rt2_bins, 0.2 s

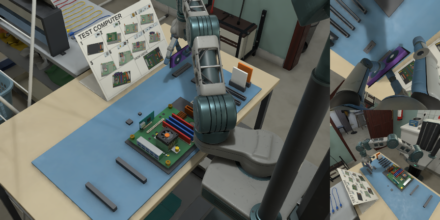R 604 -266 145, 1 0 -100, 100 0 1, 6, tips 0 -12 156, 102 0 154, 0 13 156, -102 0 153. Base. Camera -167 724 1070, 46 -52 -72, -75 -66 1

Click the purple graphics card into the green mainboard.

0 111 166 144 126 128 128 255 128 128 128 126 128 130 128 128 128 133 128 131 128 128 128
